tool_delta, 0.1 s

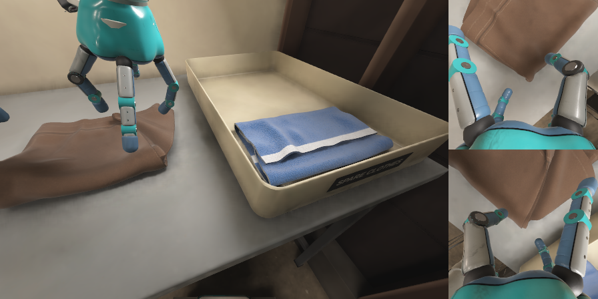R -137 123 230, -24 97 4, 92 22 32, 67, tips 0 -40 123, 93 0 111, 0 40 123, -97 0 108. L -340 122 170, 19 97 16, 94 -23 27, 77, tips 0 52 123, 96 0 109, 0 -38 123, -96 0 109. Base. Head 0 43. Camera 1046, 0 68 73, 100 0 0

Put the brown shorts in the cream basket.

R500504521500499499501i502500498m500501500r500500500 L498496520500500499497t500495500i501500499m500500500r499500499 B500500500 E500500
